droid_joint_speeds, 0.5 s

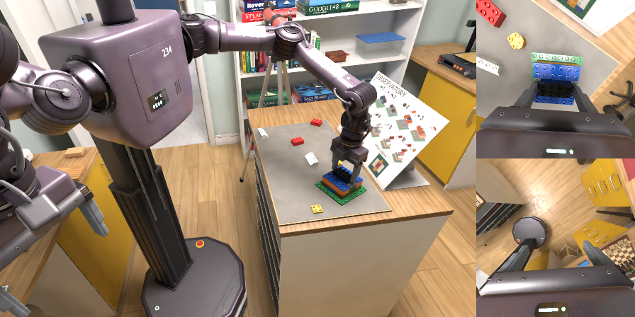R joints 30 137 -17 129 -77 43 115, 284 -419 1248, 0 0 -100, 0 -100 0, 110. L joints 81 37 -109 62 -65 5 -5, 569 301 905, 0 0 -100, 84 -54 0, 73. Torso joints 849. Base. Camera 595 -482 1557, -39 68 -62, 90 44 -8

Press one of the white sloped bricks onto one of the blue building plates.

[0.00, 0.00, 0.00, 0.00, 0.00, 0.00, 0.00, 0.00, 0.14, 0.57, -0.02, 0.63, -0.03, -0.12, -0.29, 0.28, 0.000, 0.000, 0.000, 0.000]
